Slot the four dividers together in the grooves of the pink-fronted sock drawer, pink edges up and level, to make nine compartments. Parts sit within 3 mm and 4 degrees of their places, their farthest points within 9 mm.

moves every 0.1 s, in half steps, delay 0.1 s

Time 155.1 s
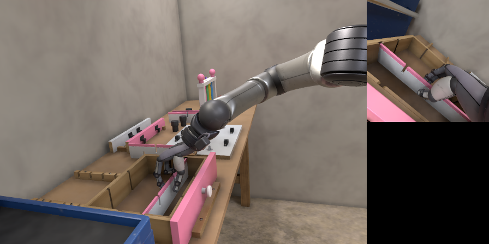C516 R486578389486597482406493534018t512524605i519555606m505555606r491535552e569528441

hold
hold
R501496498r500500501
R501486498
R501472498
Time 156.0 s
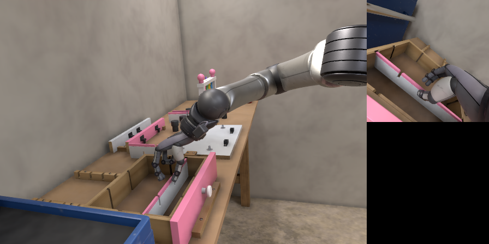C516 R485569390485597482407493536019t512524604i519556606m505555606r491534555e570527442

R475464603501568498500
R471482610501574498500e483508495
R471492610502574501500
R471496610502574501500
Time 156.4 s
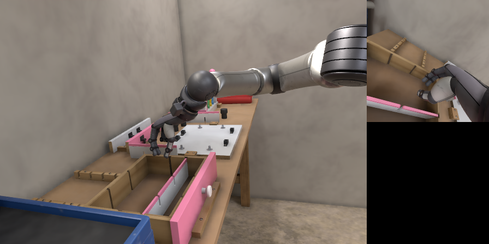C516 R481561407481597488426494567019t512524604i519556606m505555606r491534555e568528441

R471498610502574501500
R470500612500574500500
R468500612501574498500
R469500610501574498500
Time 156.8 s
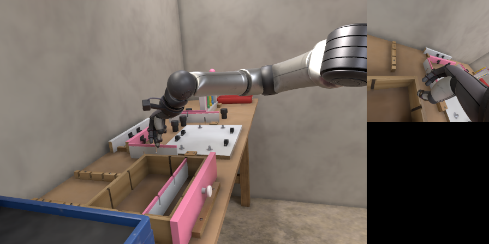C516 R475561428478597497464494593019t512524604i519556606m505555606r491534555e562527440

R469500610502574499500
R469504608502574501500
R473516600502568501500
R477526587502558501500
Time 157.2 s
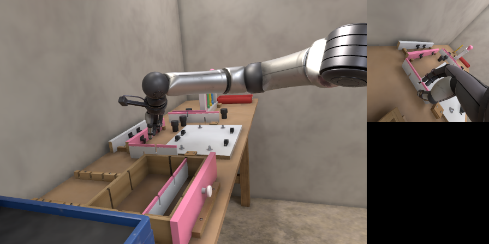C516 R470562448480598507509495599019t512524604i519556606m505555606r491534555e551524436

R485530558502538501500
R492528529502520501500
R498522508
R502516501
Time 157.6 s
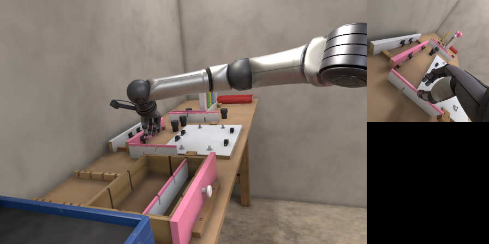C516 R467567460483598513536494593019t512524604i519556606m505555606r491534555e542520432

hold
R501504498
hold
hold
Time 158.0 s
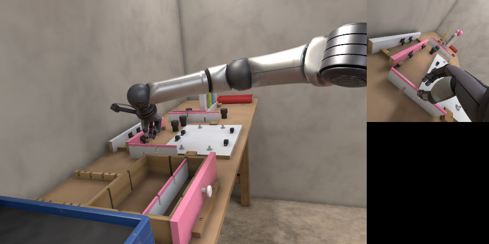C516 R467569461483598513536494593019t512524604i519556606m505555606r491534555e541520432

hold
R502506499498500501500
R502516499495500503500
R502534499
R502544499
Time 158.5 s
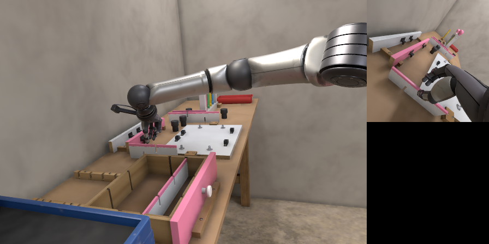C516 R467571461482598512536495593019t512524604i519556606m505555606r491534555e542520432

R501542498
R500530500
R502516499
R502506499
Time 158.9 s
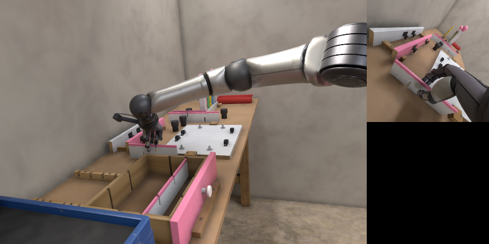C516 R466578461482598511536496593019t512524604i519556606m505555606r491534555e541520431

hold
hold
hold
Rt500504500i501493499m500494499
hold
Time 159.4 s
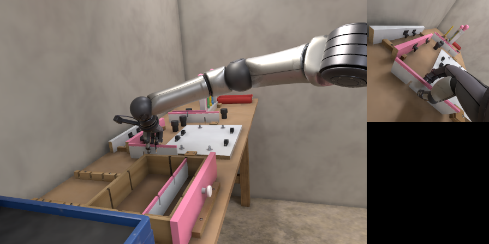C516 R467579461482598511536497593019t512524604i519555606m505555606r491534555e540521431

Rt500504500
Rt500504500i500495500m500495500
Rt500504500
Rt500504500i500496500m500496500
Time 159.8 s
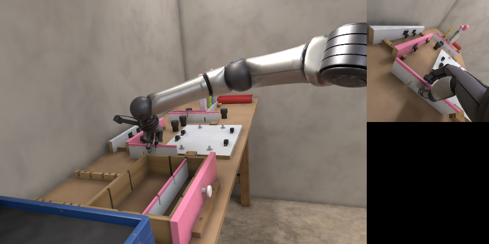C516 R467579461482598511536497593007t512528604i520548605m505548605r491534555e540521431

Rt500504500i500495500m500495500
Rt500501500m500495500
Rt501503499i499499499m500499499
Rt501508497i498498498m500499498r500500498
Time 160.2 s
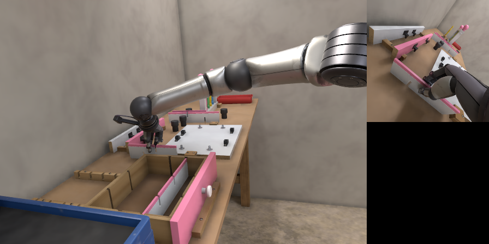C516 R467579461482598511536497593002t512529605i521544606m505544606r491534555e540521431

R501492498
R501480498t501508498i499497499m500497499r500500497
R501458498i499496499
R502432499r500500498
